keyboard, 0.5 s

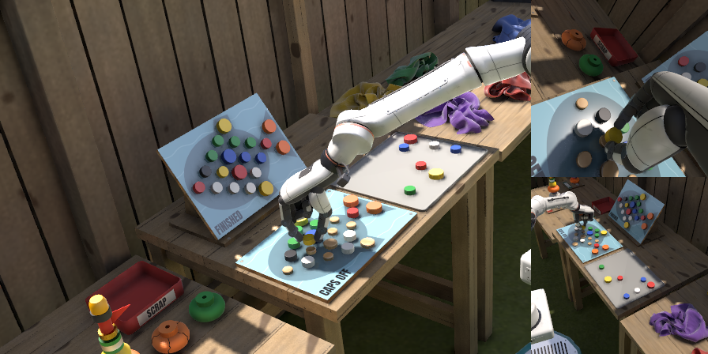R -37 881 1314, 0 100 1, -97 0 23, 12, tips 21 43 176, 22 89 178, 9 64 89, -14 61 80, -31 59 72. Base. Camera 1764, -8 47 88, 99 16 0

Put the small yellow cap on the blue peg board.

> f26 x12 thumb -1 1 0 index 0 -1 0
